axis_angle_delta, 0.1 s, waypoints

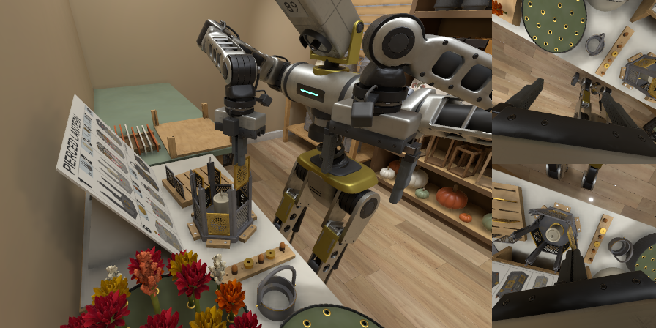R 386 79 242, 3 1 -100, -47 89 0, 2. L 306 352 311, 0 1 -100, 22 -98 -1, 110. Base. Camera 654 588 546, -43 -76 -48, -87 49 0

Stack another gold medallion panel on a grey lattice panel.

right position: 0.1 0.0 -3.2; rotation: -0.59 -0.10 -0.80 0.3; gripper: 0.0
left position: 0.0 0.0 0.0; rotation: -0.23 0.56 -0.79 0.4
base: -0.1 0.0 0.0
